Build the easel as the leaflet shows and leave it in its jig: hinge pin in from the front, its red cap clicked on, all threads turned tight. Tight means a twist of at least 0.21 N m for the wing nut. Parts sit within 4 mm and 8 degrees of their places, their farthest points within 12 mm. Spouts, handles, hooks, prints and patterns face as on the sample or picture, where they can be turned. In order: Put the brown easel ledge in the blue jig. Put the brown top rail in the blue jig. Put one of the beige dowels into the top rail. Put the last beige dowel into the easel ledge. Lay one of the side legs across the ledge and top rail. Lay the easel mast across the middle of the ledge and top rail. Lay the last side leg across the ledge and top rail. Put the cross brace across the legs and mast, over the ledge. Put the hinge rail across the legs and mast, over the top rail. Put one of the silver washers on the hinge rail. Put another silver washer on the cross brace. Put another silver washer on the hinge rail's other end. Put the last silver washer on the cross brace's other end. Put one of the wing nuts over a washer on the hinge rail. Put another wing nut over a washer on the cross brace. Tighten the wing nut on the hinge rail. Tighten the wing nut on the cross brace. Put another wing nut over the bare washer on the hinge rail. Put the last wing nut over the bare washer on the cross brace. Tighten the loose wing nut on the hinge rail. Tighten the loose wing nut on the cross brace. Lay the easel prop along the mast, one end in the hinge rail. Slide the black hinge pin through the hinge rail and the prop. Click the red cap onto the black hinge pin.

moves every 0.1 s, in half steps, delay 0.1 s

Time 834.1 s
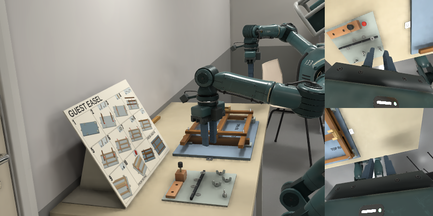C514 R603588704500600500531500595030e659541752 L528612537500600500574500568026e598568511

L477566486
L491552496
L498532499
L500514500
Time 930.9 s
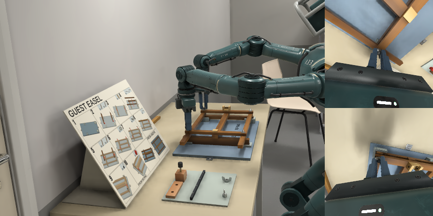C514 R543615681500600500600500493012e609551715 L519617610500600500491500400011e568568554

R497498497498602499500e502484490 L497500501502602501500
R497500497500584500500 L497500501501584503500
R497498497500562500500 L499500502501562503500
R497498497499534502500 L499500502502534501500
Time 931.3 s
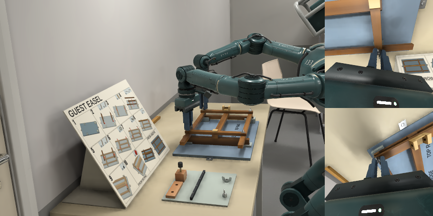C514 R543616681501600499575499434012e609548713 L519617610500600500433500426011e568568554

hold
hold
L499500502500500500500
hold
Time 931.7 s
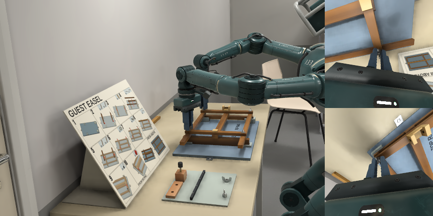C514 R543616681500600499573499432012e609548713 L519617610500600500431500428011e568568554

R497498497499498502528 L499500502502498501528
R497498497499492502500 L497500501502492501500
R499500497500480500500 L500500500500480500500
R500502500500454500500 L500500500500454500500
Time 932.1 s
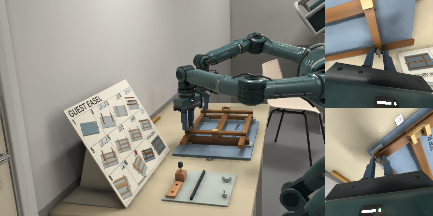C514 R542615681500600499578500437031e609548713 L519616610499600501436500423035e568568554

R499500502500428500500 L500500500501428498500
R499500502500406500500 L500500500501406498500e499496502
R500500500500394500500 L502500501500394500500
R500500500500388500500 L500500500500390500500
